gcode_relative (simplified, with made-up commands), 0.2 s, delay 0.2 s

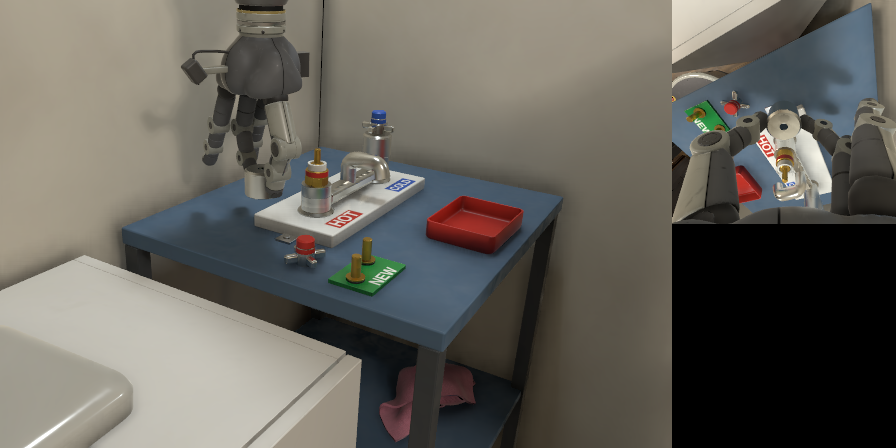R 663 167 93, -1 0 -100, 96 -28 -1, 39, tips 0 -33 176, 30 104 173, 0 30 178, -30 98 176. Base. Camera 51 741 369, 59 -71 -38, -75 -66 4

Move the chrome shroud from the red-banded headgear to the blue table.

G91 G1 X0.7 Y4.4 Z-17.9 A0.0 B0.0 C-1.5 S24.6
